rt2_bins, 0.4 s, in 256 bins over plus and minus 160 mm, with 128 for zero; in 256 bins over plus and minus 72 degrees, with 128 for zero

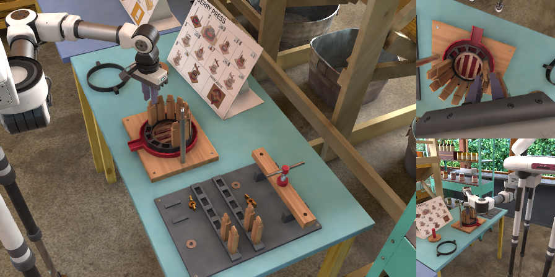R 602 153 150, 0 0 -100, -51 86 0, 19. Base. Camera 276 -909 1135, 31 61 -73, 91 -42 3

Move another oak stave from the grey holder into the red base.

0 121 78 165 128 128 142 210 128 128 128
